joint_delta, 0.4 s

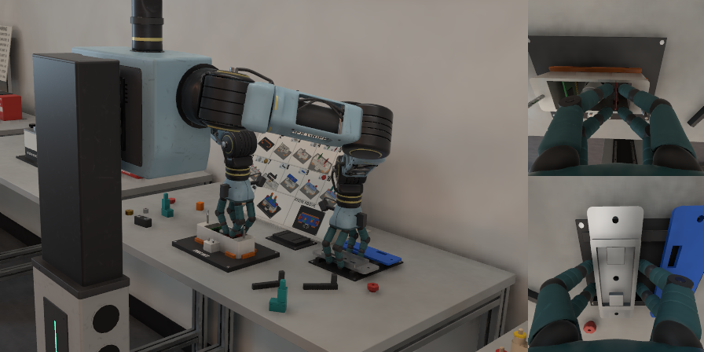R joints 79 34 -109 82 -97 63 -129, 499 -176 846, 0 0 -100, 100 1 0, 53, tips 19 -34 131, 19 35 131, -19 35 131, -19 -34 131. L joints 81 25 -110 115 -108 74 5, 333 44 891, 0 3 -100, 1 -100 -3, 6, tips 18 11 130, 19 -12 131, -19 -12 130, -19 10 131. Torso joints 771. Base. Camera -663 -1141 1422, 66 71 -25, 74 -67 4

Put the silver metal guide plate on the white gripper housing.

R541521514555512542523484t500519496i500471492m500471492r500528493 L555614534602559539492507t500503501i500497500m500498501r500505501 B500500500
